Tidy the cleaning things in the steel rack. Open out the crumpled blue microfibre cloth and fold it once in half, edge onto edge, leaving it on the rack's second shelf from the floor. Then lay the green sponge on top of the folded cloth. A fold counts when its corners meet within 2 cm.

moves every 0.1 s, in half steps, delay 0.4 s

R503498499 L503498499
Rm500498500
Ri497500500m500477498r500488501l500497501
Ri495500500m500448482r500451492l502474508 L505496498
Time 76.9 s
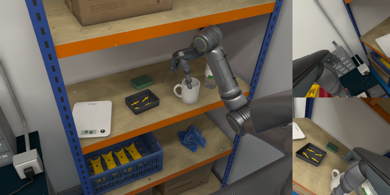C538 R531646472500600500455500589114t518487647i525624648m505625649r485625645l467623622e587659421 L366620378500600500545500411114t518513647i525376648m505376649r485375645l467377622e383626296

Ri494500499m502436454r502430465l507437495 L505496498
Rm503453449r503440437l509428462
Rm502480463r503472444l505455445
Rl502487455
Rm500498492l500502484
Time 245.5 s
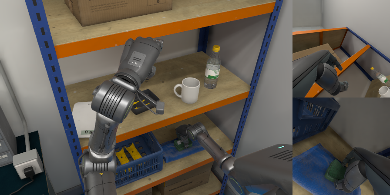C538 R546778499510599510458495591029t518523649i518588650m508551587r488548578l475547570e593717396 L503590411521553582470583454025t518474648i518414649m507448589r488452579l475454571e458660371

hold
Rt500503499i500497499
R501496498t500496500i500504500m500500501
Rt500489500i500511500m500500502r500500501l500499501
Rt500488500i500512500
Rt500490499i500510499l500500501
Rt500495499i500505499
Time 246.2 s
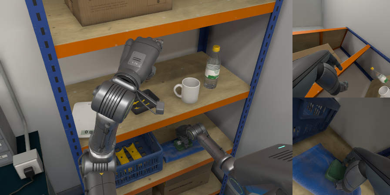C538 R546779499510599510458495591031t517522648i518589650m508551587r488548578l475547570e593717396 L503590411521553582470583454025t518474648i518414649m507448589r488452579l475454571e458660371

Ri500501500
hold
Ri500499500
hold
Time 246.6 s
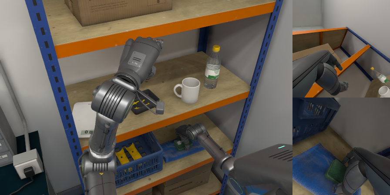C538 R546779499510599510458495591050t517509648i518602649m508551588r488548579l475547571e593717396 L503590411521553582470583454025t518474648i518414649m507448589r488452579l475454571e458660371

hold
Rt500501500
R499494497
hold
R499490497
R501482496
R501470496502500501500
R501460496504500501500
R505452493506500502500
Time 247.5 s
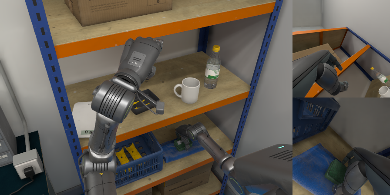C538 R546778499510599510458495591049t517510648i518601649m508551588r488548579l475547571e593717396 L503590411521553582470583454025t518474648i518414649m507448589r488452579l475454571e458660371

R512444490507500503500
R529446479506500507500
R549452467507500509500
R567462455506500513500
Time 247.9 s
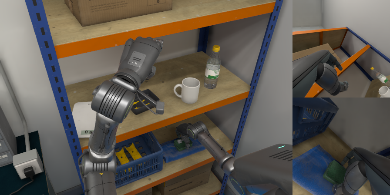C538 R546773499509599511458494591049t517510648i518601649m508551588r488548579l475547571e595718395 L503590411521553582470583454025t518474648i518414649m507448589r488452579l475454571e458660371

R581466445506502513500
R588468438503502514500
R593468431502500511500
R594468429502500511500
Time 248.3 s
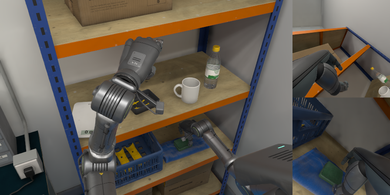C538 R552765496505599516459488590049t517510648i518601649m508551588r488548579l475547571e606723390 L503590411521553582470583454025t518474648i518414649m507448589r488452579l475454571e458660371

R593470426501500509500
R589472425501500509500
R586472426
R576474431500498506500
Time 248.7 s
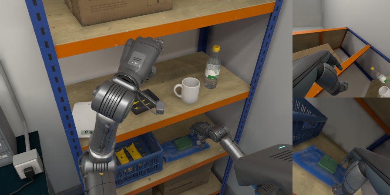C538 R567759485498598518460482590049t517510648i518601649m508551588r488548579l475547571e626727380 L503590411521553582470583454025t518474648i518414649m507448589r488452579l475454571e458660371

R563478443
R544484459
R523490479499500502500
hold
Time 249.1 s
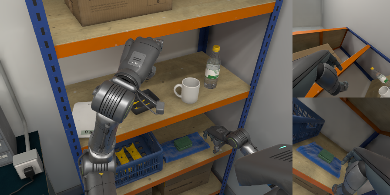C538 R582754473493598520461479590049t517510648i518601649m508551588r488548579l475547571e646725370 L503590411521553582470583454025t518474648i518414649m507448589r488452579l475454571e458660371

hold
hold
R499498497
hold
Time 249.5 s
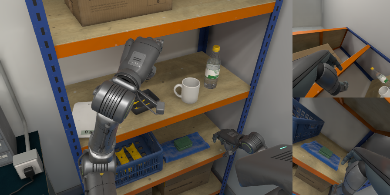C538 R589752467491598520461479590049t517510648i518601649m508551588r488548579l475547571e654723366 L503590411521553582470583454025t518474648i518414649m507448589r488452579l475454571e458661371

hold
hold
hold
hold
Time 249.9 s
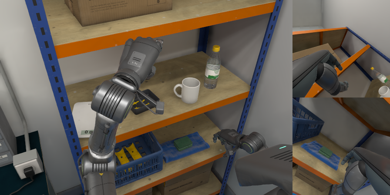C538 R589752467491598519461479590049t517510648i518601649m508551588r488548579l475547571e654723366 L503590411521553582470583454025t518474648i518414649m507448589r488452579l475454571e458661371

hold
hold
hold
hold
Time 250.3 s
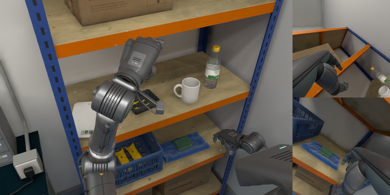C538 R589752467491598519461479590049t517510648i518601649m508551588r488548579l475547571e654723366 L503590411521553582470583454025t518474648i518414649m507448589r488452579l475454571e458661371

done
